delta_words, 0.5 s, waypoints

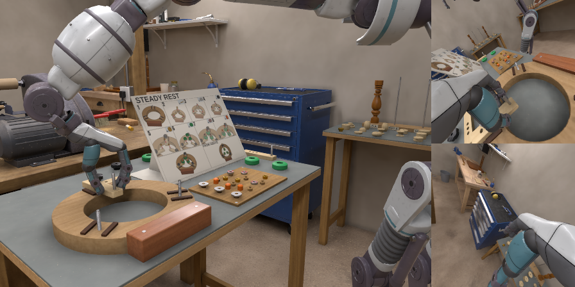R 532 -200 1516, 0 100 0, -5 0 100, 119, tips 21 -14 152, 30 130 154, 6 130 155. L -267 306 804, 6 100 -3, -80 3 -59, 27, tips 22 -30 153, 33 -81 154, 9 -75 154. Base. Camera 373, 0 24 97, 100 0 0

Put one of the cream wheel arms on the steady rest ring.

R right 0 tipaway 0 L left 1 down 4 near 1 close 14t502477494i499508498m499514494 B500500500
